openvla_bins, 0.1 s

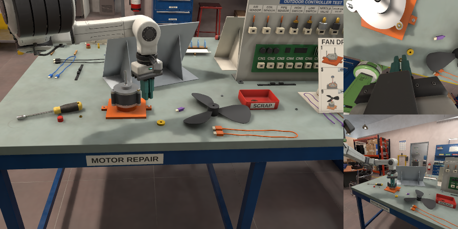R -85 -68 1063, -3 86 51, 81 -28 51, 9. Base. Camera 1479, 4 -86 -51

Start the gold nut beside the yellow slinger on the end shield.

112 118 132 128 128 128 0 128 128 128
